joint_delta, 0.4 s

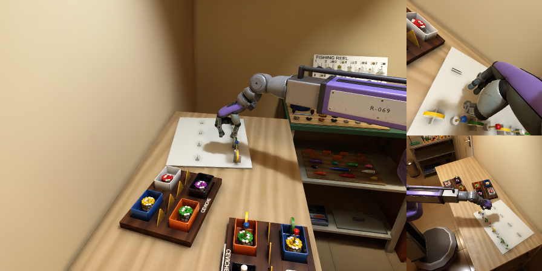R joints 25 88 85 15 -54 -26, 674 -232 104, 0 0 -100, 100 -8 0, 24, tips 15 26 122, 24 66 123, 6 63 123, -8 31 78, -18 33 71. Torso joints 687. Base. Camera 536 736 599, 20 -86 -46, -97 -23 1

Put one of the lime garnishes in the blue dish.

R588481519611452278488t501509498i500494499m500497498r500499497l501500499 B500500500
